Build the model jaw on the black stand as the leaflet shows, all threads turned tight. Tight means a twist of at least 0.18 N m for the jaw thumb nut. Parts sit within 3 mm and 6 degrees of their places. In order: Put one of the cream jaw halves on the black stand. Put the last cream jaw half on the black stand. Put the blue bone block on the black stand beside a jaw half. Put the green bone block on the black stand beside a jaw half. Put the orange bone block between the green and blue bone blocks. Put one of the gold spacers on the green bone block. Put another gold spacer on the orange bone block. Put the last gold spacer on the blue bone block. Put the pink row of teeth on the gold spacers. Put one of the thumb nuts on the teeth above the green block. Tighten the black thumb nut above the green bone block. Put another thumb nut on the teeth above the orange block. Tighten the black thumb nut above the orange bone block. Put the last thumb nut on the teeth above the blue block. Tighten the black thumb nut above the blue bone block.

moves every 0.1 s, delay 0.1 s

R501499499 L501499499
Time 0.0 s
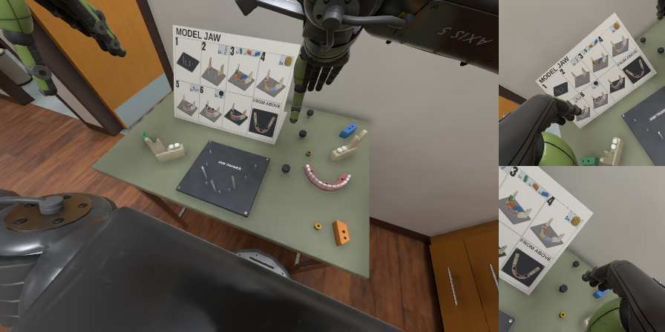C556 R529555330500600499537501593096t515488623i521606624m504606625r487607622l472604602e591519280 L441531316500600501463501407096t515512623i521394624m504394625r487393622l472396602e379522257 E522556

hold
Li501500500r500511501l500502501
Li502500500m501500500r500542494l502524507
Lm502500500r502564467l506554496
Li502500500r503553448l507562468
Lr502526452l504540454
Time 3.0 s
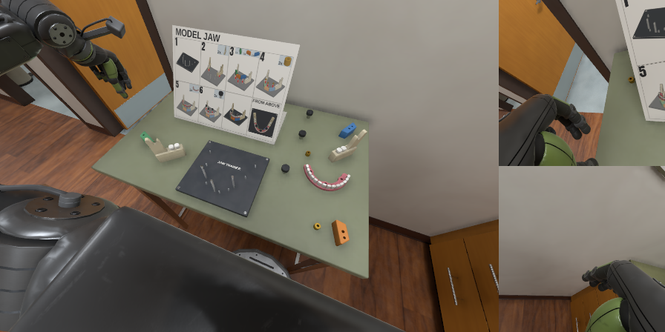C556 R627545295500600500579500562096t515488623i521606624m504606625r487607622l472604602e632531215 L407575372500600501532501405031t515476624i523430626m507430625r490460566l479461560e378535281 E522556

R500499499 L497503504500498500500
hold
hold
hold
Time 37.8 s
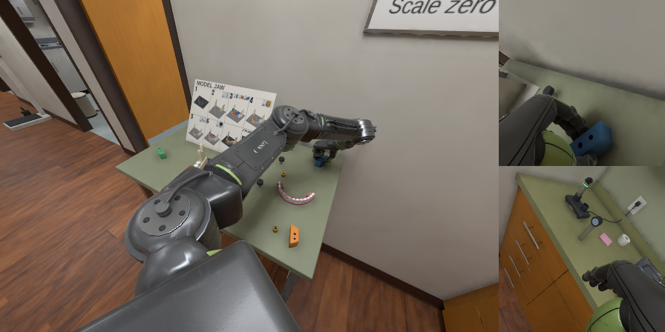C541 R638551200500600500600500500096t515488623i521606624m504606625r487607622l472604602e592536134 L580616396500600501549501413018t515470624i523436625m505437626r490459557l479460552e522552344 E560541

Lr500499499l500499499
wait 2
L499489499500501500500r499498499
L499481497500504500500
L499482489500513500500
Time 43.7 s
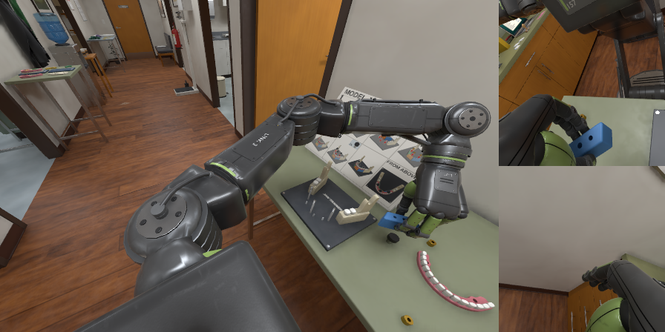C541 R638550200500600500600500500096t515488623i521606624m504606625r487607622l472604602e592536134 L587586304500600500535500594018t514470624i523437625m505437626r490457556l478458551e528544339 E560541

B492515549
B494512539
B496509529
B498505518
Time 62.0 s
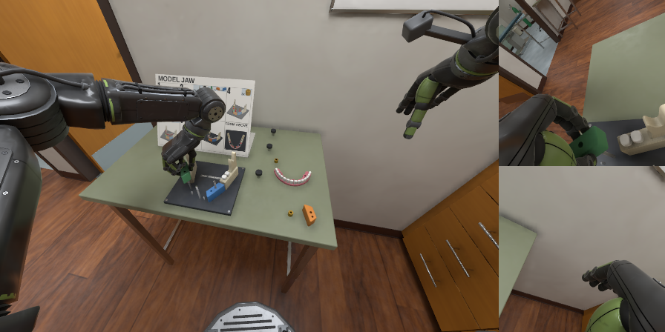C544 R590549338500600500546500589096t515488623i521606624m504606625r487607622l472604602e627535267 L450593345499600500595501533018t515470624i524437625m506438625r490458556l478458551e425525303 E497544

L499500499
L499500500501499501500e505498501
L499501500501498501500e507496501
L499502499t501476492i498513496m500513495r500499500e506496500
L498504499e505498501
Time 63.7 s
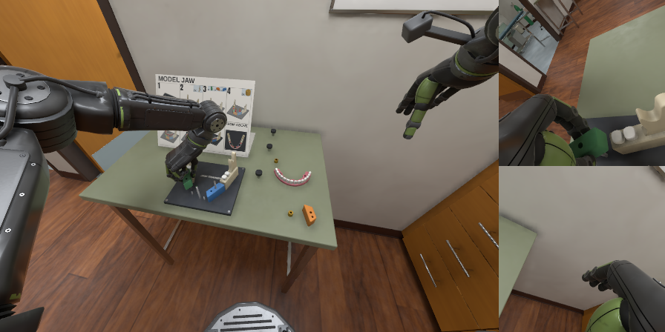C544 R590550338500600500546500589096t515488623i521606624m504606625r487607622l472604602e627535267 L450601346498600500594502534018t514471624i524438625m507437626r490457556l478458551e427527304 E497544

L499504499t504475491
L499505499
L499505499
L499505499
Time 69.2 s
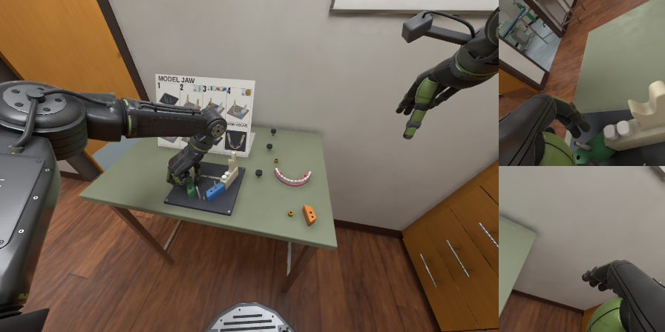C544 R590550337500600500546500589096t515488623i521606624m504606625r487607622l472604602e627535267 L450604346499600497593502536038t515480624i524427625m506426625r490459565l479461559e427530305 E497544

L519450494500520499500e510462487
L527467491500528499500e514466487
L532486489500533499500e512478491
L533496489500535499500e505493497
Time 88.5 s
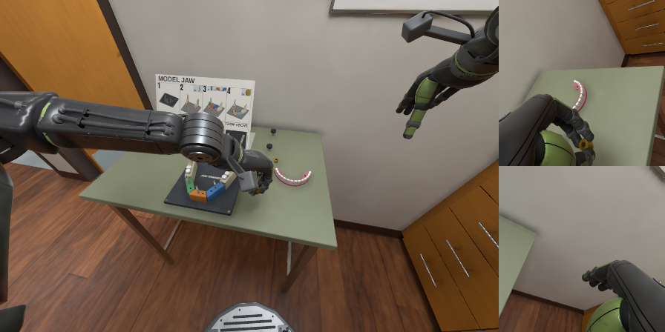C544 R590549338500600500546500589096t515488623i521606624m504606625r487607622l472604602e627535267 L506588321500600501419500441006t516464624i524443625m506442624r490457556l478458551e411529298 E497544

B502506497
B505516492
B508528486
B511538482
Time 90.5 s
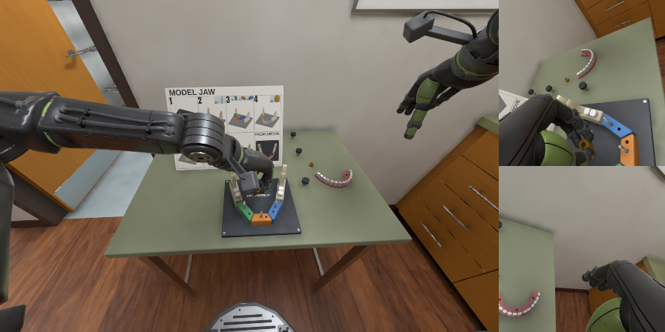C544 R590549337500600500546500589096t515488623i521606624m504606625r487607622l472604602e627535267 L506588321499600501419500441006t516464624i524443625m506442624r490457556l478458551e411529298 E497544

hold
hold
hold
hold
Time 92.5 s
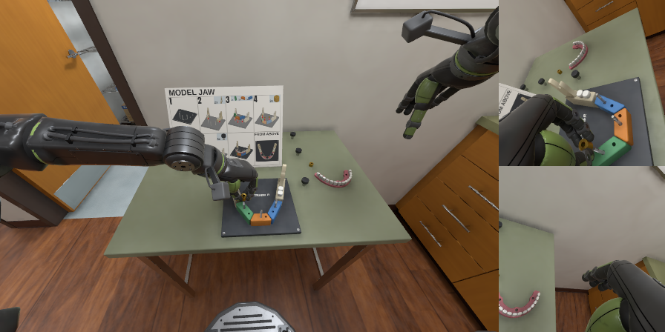C544 R590549338500600500546500589096t515488623i521606624m504606625r487607622l472604602e627535267 L497596321499600500416499447006t514463624i524443625m506442625r490457556l478458551e402535295 E497544

L499503499
L499505499
L499505499t503486495m500507498
L499505498
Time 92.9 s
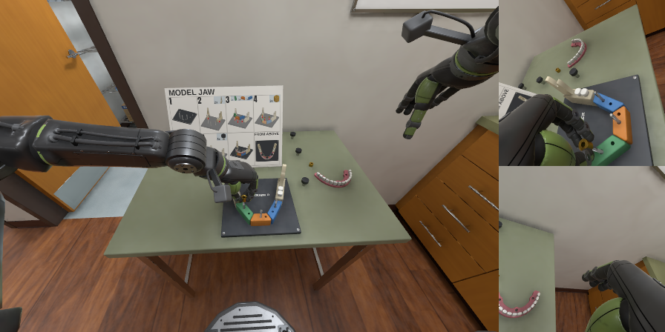C544 R590549338500600500546500589096t515488623i521606624m504606625r487607622l472604602e627535267 L497598322498600500415498447006t514463624i524443625m506442625r490457556l478458551e403536296 E497544

L499505498
L499505499
L499505499
L499505499
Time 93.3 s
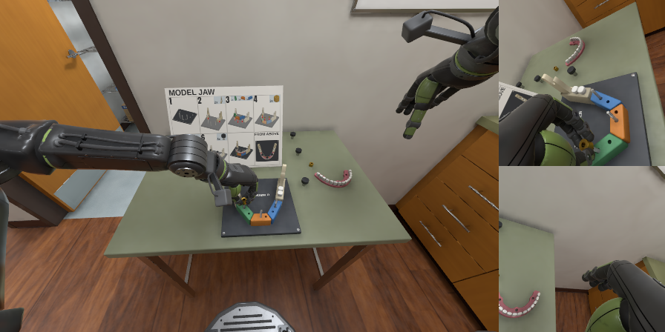C544 R590549338500600500546500589096t515488623i521606624m504606625r487607622l472604602e627535267 L497601322498600500415498447006t515463624i524443625m506442626r490457556l478458551e403537296 E497544

L499504499
L499504499e502500501
L499505499e501500501
L499505499
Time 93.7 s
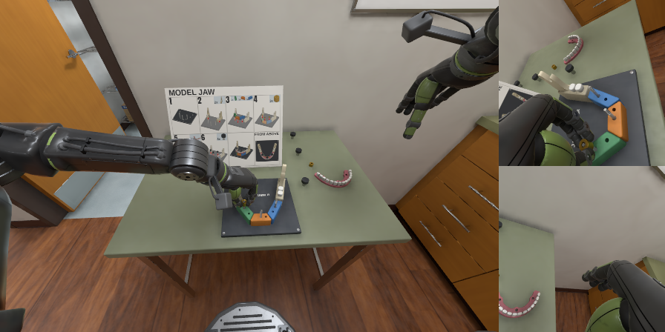C544 R590549338500600500546500589096t515488623i521606624m504606625r487607622l472604602e627535267 L497603322498600500415498447006t515463624i524443625m506442626r490457556l478458551e403538296 E497544

L499505499
L499505499
L499505499
L499504499
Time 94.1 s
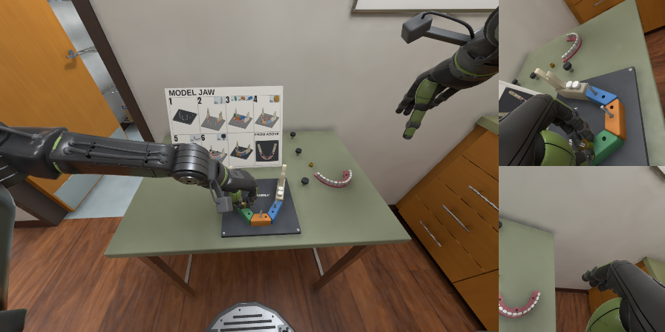C544 R590550338500600500546500589096t515488623i521606624m504606625r487607622l472604602e627535267 L497605322498600500415498447006t515463624i524443625m506442626r490457556l478458551e403540297 E497544

L499504499
L499505499
L499505499
hold
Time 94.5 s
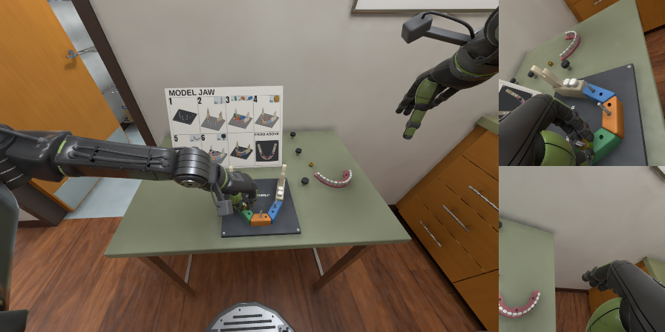C544 R590550338500600500546500589096t515488623i521606624m504606625r487607622l472604602e627535267 L497608322498600500415498447006t515464624i524443625m506442625r490457556l478458551e404541297 E497544

L499499499
hold
hold
hold
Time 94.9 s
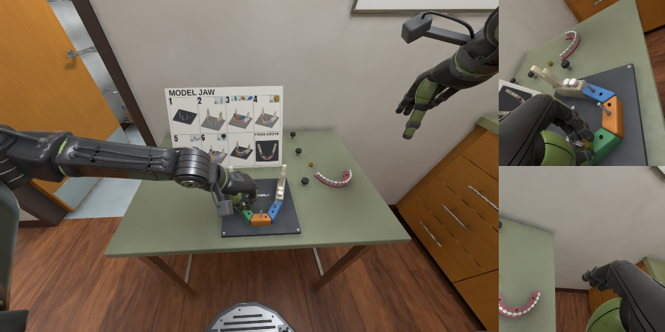C544 R590550338500600500546500589096t515488623i521606624m504606625r487607622l472604602e627535267 L497608322498600500415498447006t516464624i524443625m506442625r490457556l478458551e404542297 E497544

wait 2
Lt501489496i498507497m500505497
Lt500496499i499502499m500502499
L499499499t500501500i500499500m500499500
Lt500503500i500497500m500496500
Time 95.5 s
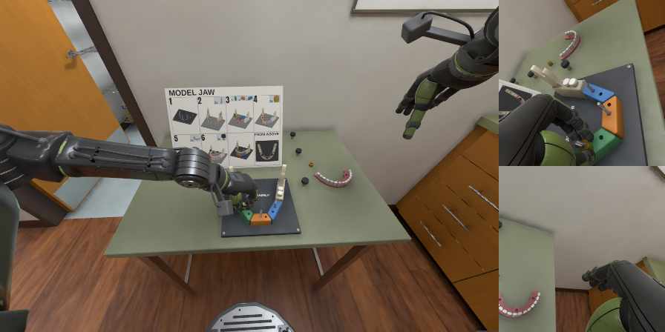C544 R590550338500600500546500589096t515488623i521606624m504606625r487607622l472604602e627535267 L497608322498600500415498447007t515465624i524443625m506442625r490457556l478458551e404542297 E497544

Lt500504500i500495500m500495500
Lt500508500i500491500m500491500r500502504l500502504
Lt500506500m500494500r500501503l500501503
Li500496500r500502507l501502506
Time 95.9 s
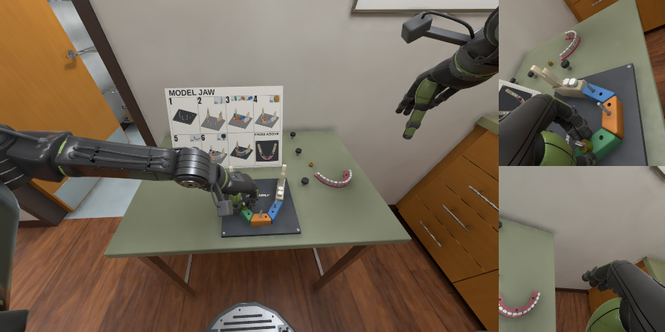C544 R590550338500600500546500589096t515488623i521606624m504606625r487607622l472604602e627535267 L497608322498600500415498447020t515471624i524436625m506435625r490458558l478459553e404542297 E497544

Lt500501500r500500504
Lr500500504l500500503
L499497499r500500502l500500502
L499490499r500500502l500500502
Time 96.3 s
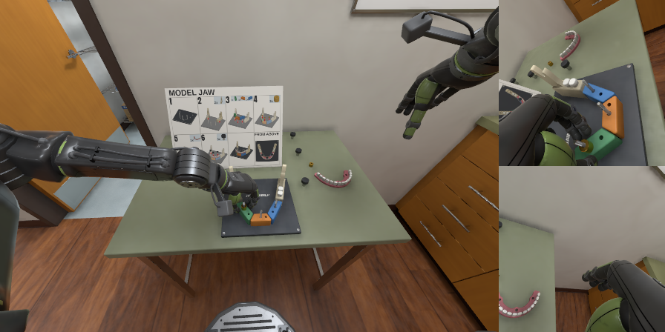C544 R590550338500600500546500589096t515488623i521606624m504606625r487607622l472604602e627535267 L497608322498600500415498447024t515473624i524434625m506433625r490459563l479461557e404542297 E497544

L498480499500499500500t500503500i500497500m500497500
L492468501501497499500r500500502
L482461504501493498500r500501501
L461471510500485496500r500501501e468489471
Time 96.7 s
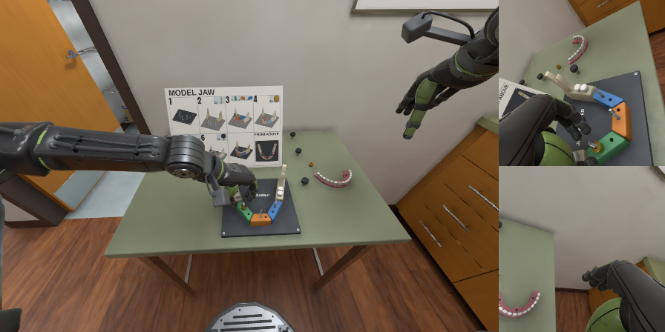C544 R590550338500600500546500589096t515488623i521606624m504606625r487607622l472604602e627535267 L494598322499600501417500444029t515475624i524431625m506431625r490459565l478461559e402538295 E497544

L444487514499479495500
L436498517499476494500
L434502518499475494500
L435503518499475494500
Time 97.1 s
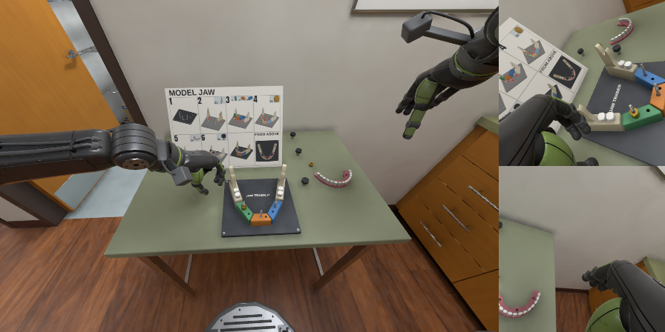C544 R590550338500600500546500589096t515488623i521606624m504606625r487607622l472604602e627535267 L475592328506600501436505424030t515476624i524431625m506430625r490460566l478461559e385538280 E497544

L435503518498475494500e474513458
L436503518497476494500e481509463
L436502520497476494500
L440502527497478495500
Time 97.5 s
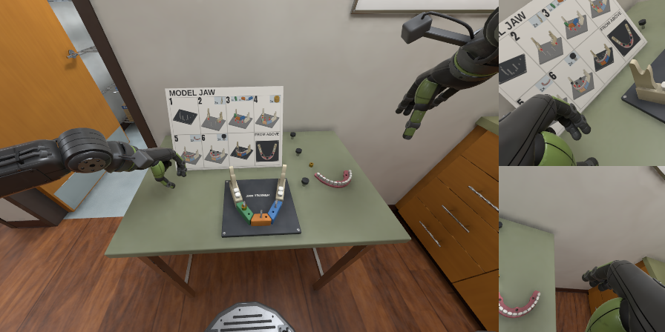C544 R590550338500600500546500589096t515488623i521606624m504606625r487607622l472604602e627535267 L444594337517598502473507404030t515476624i524431625m506430625r490460566l478461559e374544262 E497544

L446503536496480495500
L457503547497484496500
L467503555498488497500e514496533
L480503561499493499500e521494543
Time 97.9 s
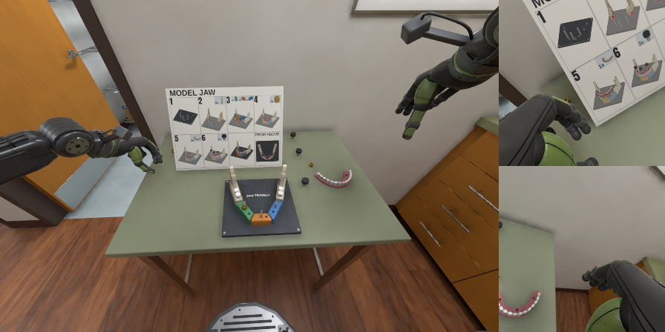C544 R590550338500600500546500589096t515488623i521606624m504606625r487607622l472604602e628535267 L423596355525597502500502400030t515476624i524431625m506430625r490460566l478461559e373546260 E497544

L490502564500497500500e528498549
L497502561e533503550
L498502558
L499505553
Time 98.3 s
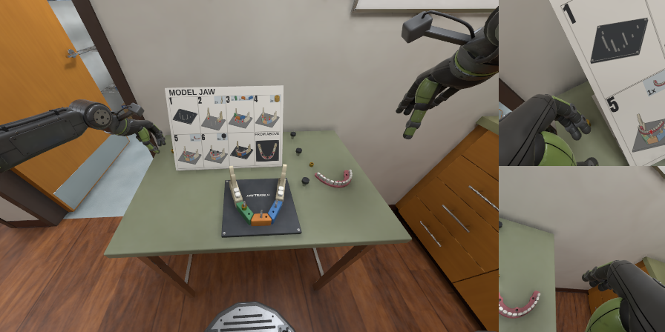C544 R590549338500600500546500589096t515488623i521606624m504606625r487607622l472604602e627535267 L417597381526597502505501400030t515476624i524431625m506430625r490460566l478461559e384545279 E497544

L500512546501500501500
L500517531
L501519514
L501513503
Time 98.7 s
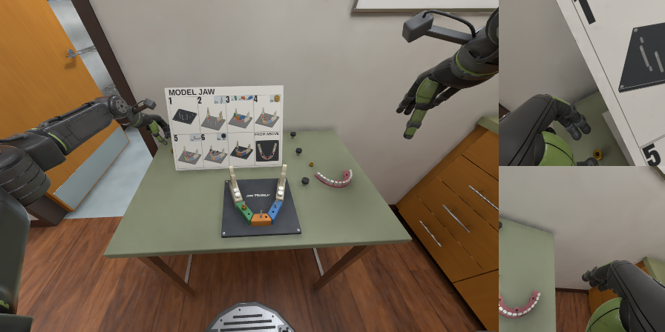C545 R590549337500600500546500589096t515488623i521606624m504606625r487607622l472604602e627535266 L416602397525597502505501400030t515476624i524431625m506430625r490460566l478461559e401552296 E497544

hold
L501499499
hold
Lt500498500i500502500m500502500
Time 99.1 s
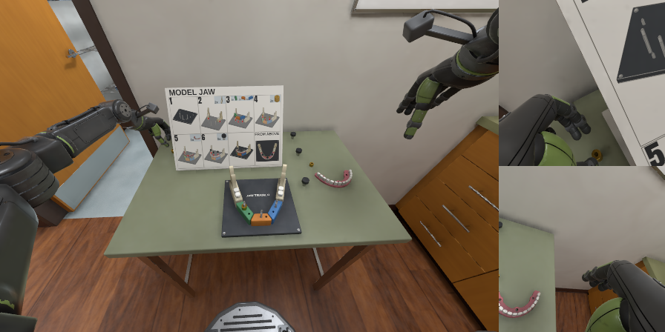C544 R590549337500600500546500589096t515488623i521606624m504606625r487607622l472604602e627535267 L417605398525597503505502400030t515476624i524431625m506430625r490460566l478461559e402554297 E497544

L501504500t500497500i500501500m500501500
L501511500t500499500
L501517500499500500500t500496500i500502500m500502500
L501520500t500500501i500501500m500501500
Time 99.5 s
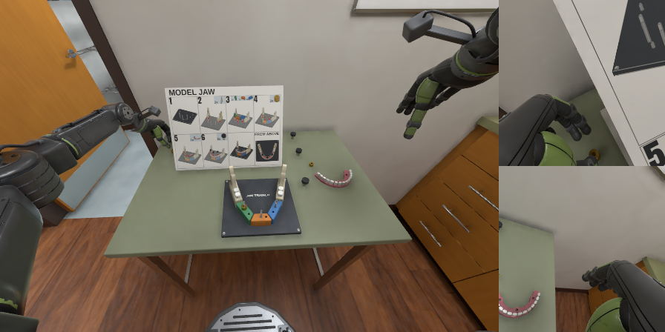C544 R590549337500600500546500589096t515488623i521606624m504606625r487607622l472604602e627535267 L417607399525597503505501400027t515474624i524432625m506431625r490460566l478461559e403555298 E497544

L501519500t500496500i500502500m500502500
L500516499t500501500
L500510498
hold
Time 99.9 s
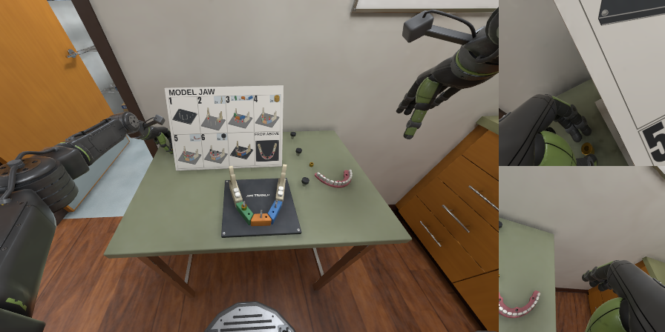C544 R590549337500600500546500589096t515488623i521606624m504606625r487607622l472604602e627535267 L417616399525597502504500400023t515471624i524434625m506433625r490460566l478461559e406560299 E497544

hold
Lt500498500i500502500m501502500
Lt500495500i500504500m501504500
Li500504500
Lt500495500i500505500m500504500
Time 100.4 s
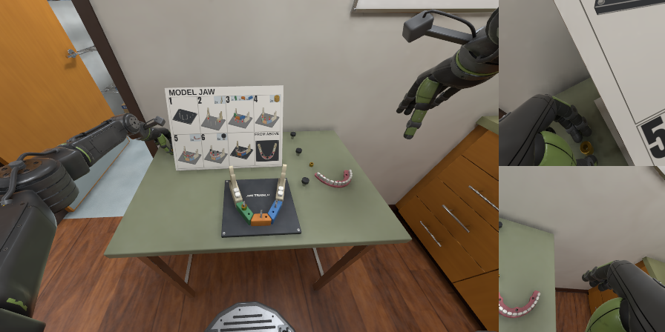C544 R590549337500600500546500589096t515488623i521606624m504606625r487607622l472604602e627535267 L417617399525597502504501400021t515471624i524436625m507435625r490460566l478461559e406561299 E497544

Lt500496500i500505500m500504500
Lt500496500i500505500m500504500
Lt500496500i500504500m500504500
Lt500499500i500501500m499500500
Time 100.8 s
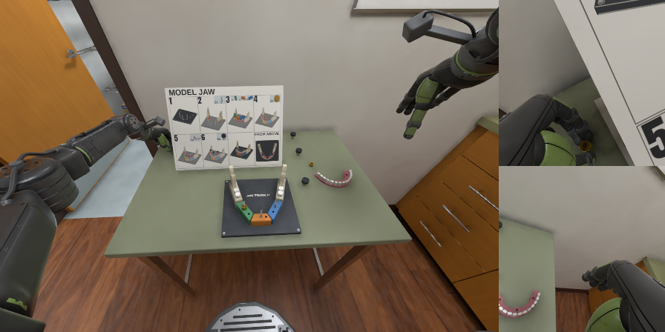C544 R590549337500600500546500589096t515488623i521606624m504606625r487607622l472604602e627535267 L417617399525597502504501400011t515467625i524441625m507440625r490460566l478461559e406561299 E497544

Lt501492498i499503499m499503499r500500499
Lt501486495i498506498m499505498r500500497l501500497
Lt502482494i498508497m500507497
Lt501484494m500507497r500500497
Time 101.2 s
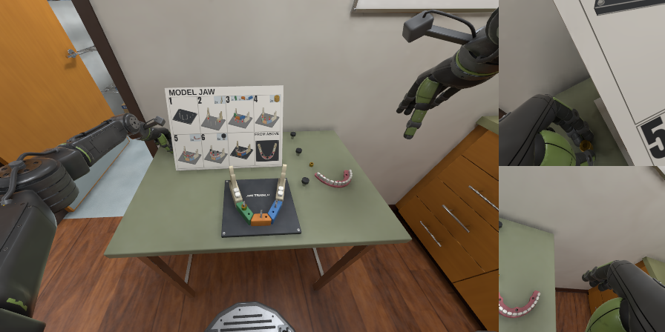C544 R590549337500600500546500589096t515488623i521606624m504606625r487607622l472604602e627535267 L417617399525597502504501400009t515465625i524442626m506440625r490460565l478461559e406561299 E497544

Li498509496m500509496r500500497l501500498
Ll500500498
Lt502488496i499507498m500507497r500500497l500500498
Lt502490497i499506499r500500497l500500498
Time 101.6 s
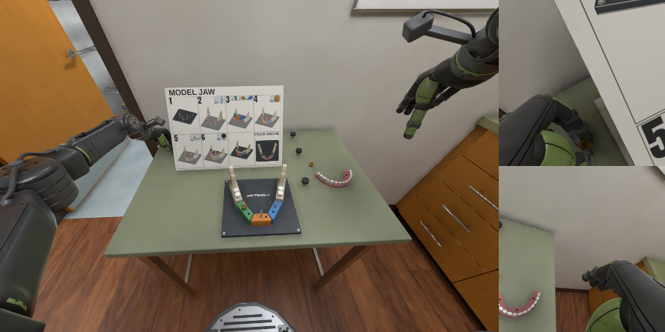C544 R590549337500600500546500589096t515488623i521606624m504606625r487607622l472604602e627535267 L417617399525597502504501400007t514464624i523443625m506441625r490460561l479461555e406561299 E497544

Ll500499498
Li499506498r500499497l500499498
L501499498m499506498
hold
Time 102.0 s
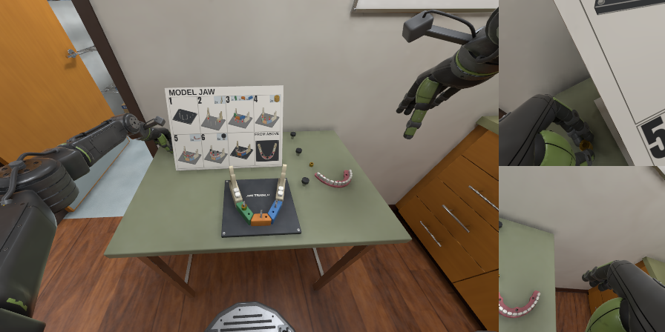C544 R590549337500600500546500589096t515488623i521606624m504606625r487607622l472604602e627535267 L417617399525597502504501400007t514464624i524443626m507441625r490460558l479460553e406561299 E497544

Lr499499499l500499499
hold
hold
L500492496500501500500t503489497r500498499e497492498
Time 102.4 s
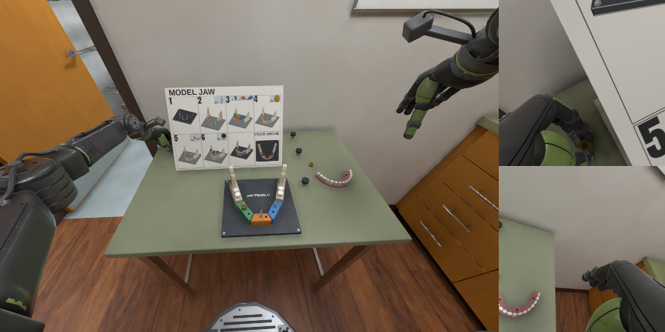C544 R590549337500600500546500589096t515488623i521606624m504606625r487607622l472604602e627535267 L417617399525597502504501400007t514464624i524443625m506441625r490458557l478459551e405561299 E497544

L500484491
L500483477501502500500
L501490462500504500500
L502492450500505500500t502488496i498507497
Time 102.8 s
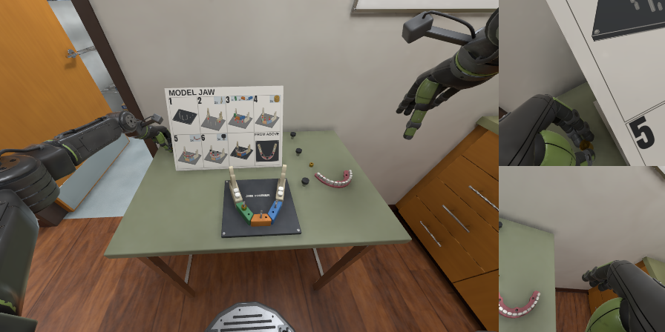C545 R590550337500600500546500589096t515488623i521606624m504606625r487607622l472604602e627535266 L418613394524597502503501400007t515464624i524443625m506442625r490457556l478459551e399556294 E497544

L503491442500505500500t502486495m500506497
L503490436500506500500t502484494i498509496m500508496e462488451
L503490434500507500500i498509497e468489451
L504490433499507500500
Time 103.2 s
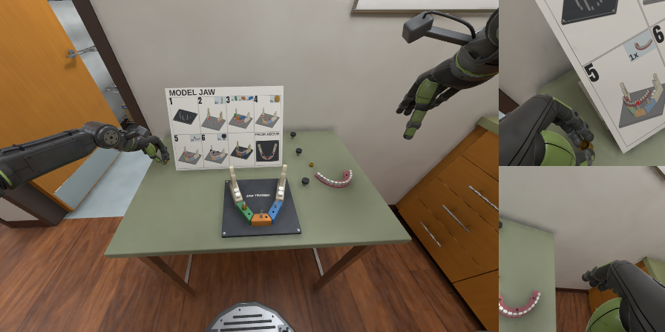C544 R590550337500600500546500589096t515488623i521606624m504606625r487607622l472604602e627535267 L419610371524597500495502400006t515464624i524443625m506441625r490457556l478459551e381551276 E497544

L504490433499507501500
L509490434499507501500
L519489437499507500500
L532488444499508500500
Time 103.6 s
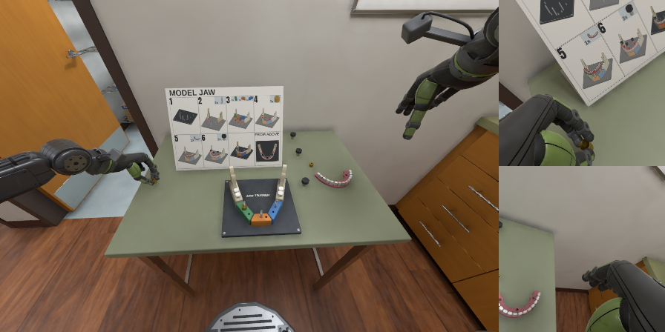C544 R590550338500600500546500589096t515488623i521606624m504606625r487607622l472604602e627535267 L421607343523597498486501401006t515464624i524443625m506441625r490457556l478459551e370550253 E497544

L546488455499509501500
L556489468499508501500
L563491481499507500500e508489534
L565492488499507500500
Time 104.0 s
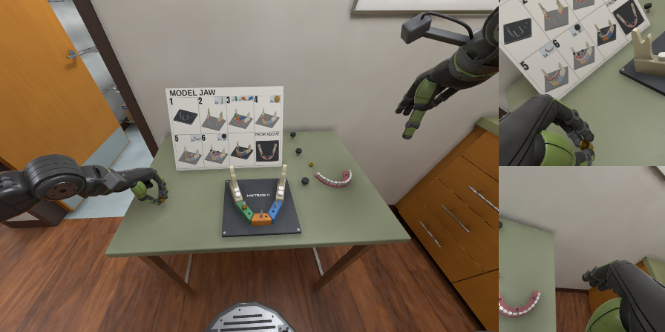C544 R590550338500600500546500589096t515488623i521606624m504606625r487607622l472604602e627535268 L440602323521598495475501403006t515464624i524443625m506441625r490457556l478459551e369551248 E497544

L566491491500507500500
L567491490500507500500t502487496i498508497m500507497
L565491490499506500500t502489496i498507497m500506497e536485559
L565491491499506499500t502490497e545485557
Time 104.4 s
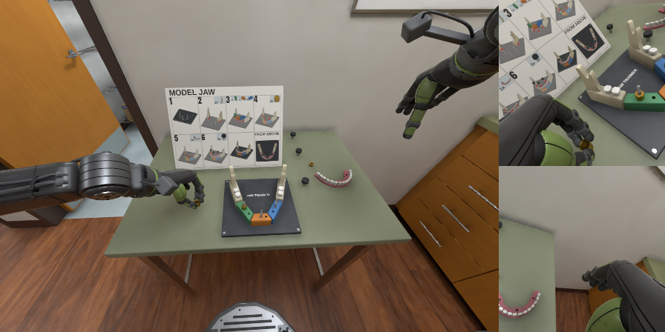C544 R590549338500600500546500589096t515488623i521606624m504606625r487607622l472604602e627535267 L468598318520598493465500406006t515464624i524443625m506441625r490457556l478459551e378545271 E497544

L566491491500506499500i499506498e552488554
L562492491500506499500m500505498e554492546
L555492492500505500500e549491536
L541496493500504500500e540496525
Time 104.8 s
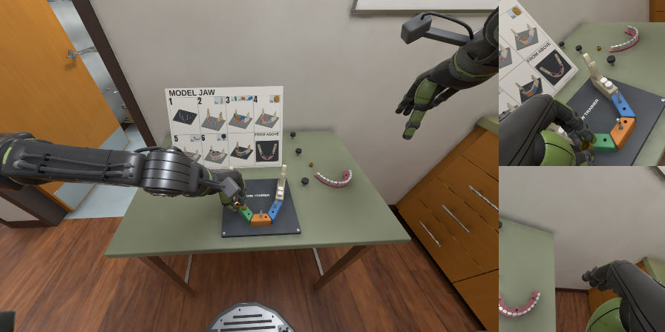C544 R590550338500600500546500589096t515488623i521606624m504606625r487607622l472604602e627535267 L496596315519598490457500410007t515465624i524443625m506442625r490457556l478459551e399539294 E497544

L524502495e524500514
L510503497500501499500
L502502498
hold
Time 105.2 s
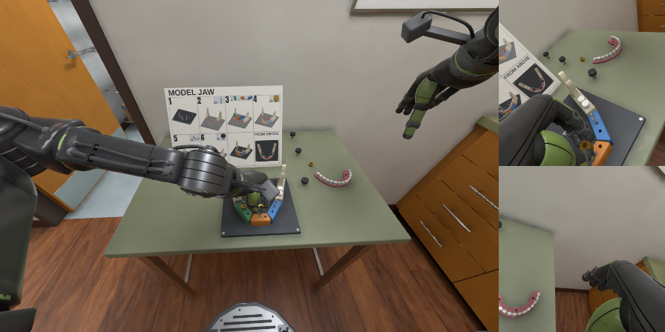C544 R590549338500600500546500589096t515488623i521606624m504606625r487607622l472604602e626535267 L508595313519598489453499412007t515464624i524443625m507442625r490457556l478459551e411538301 E497544

hold
hold
hold
hold
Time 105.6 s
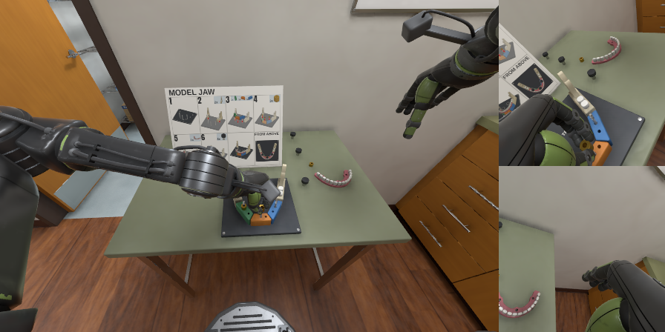C544 R590549338500600500546500589096t515488623i521606624m504606625r487607622l472604602e627535267 L509596313519598489453499412007t515464624i524443625m507442625r490457556l478459551e412538301 E497544

L498499500
hold
hold
hold
L499499500501500500500
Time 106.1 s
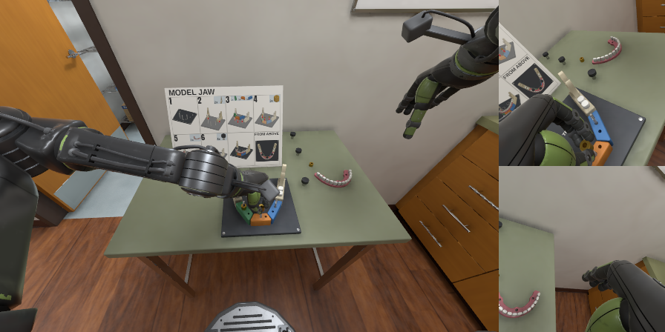C544 R590549338500600500546500589096t515488623i521606624m504606625r487607622l472604602e627535267 L509596313519598489453499412007t515464624i524443625m507442625r490457556l478459551e411538301 E497544

L500500502503499500500
L500501502503499499500
L499503501
L498505500
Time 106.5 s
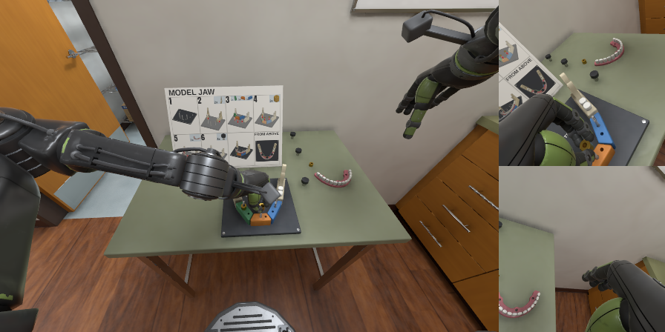C544 R590549338500600500546500589096t515488623i521606624m504606625r487607622l472604602e627535267 L509596315520598493454503411007t515464624i524443625m507442625r490457556l478459551e412539301 E497544

L499505499
L499504499
L499504499
L499505499
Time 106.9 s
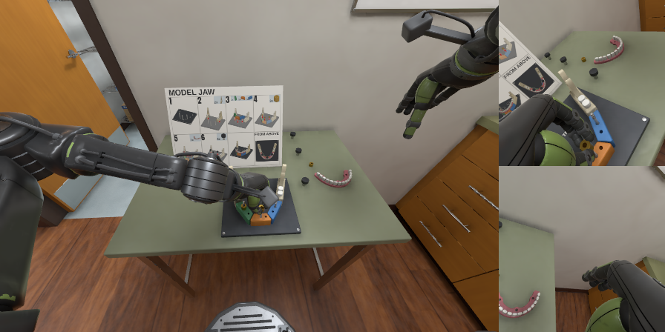C544 R590549338500600500546500589096t515488623i521606624m504606625r487607622l472604602e627535267 L509598315520598492454502411007t515464624i524443625m507442625r490457556l478459551e411541302 E497544

L499505499
L499505499
L499505499
L499504499
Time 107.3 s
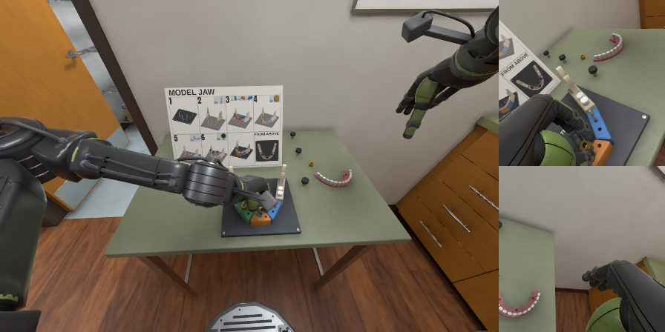C544 R590549338500600500546500589096t515488623i521606624m504606625r487607622l472604602e627535267 L509601315520598492454502411007t515464624i524443625m507442625r490457556l478459551e411543302 E497544

L499504499
L499505499
L499505499t503489497
L499505499
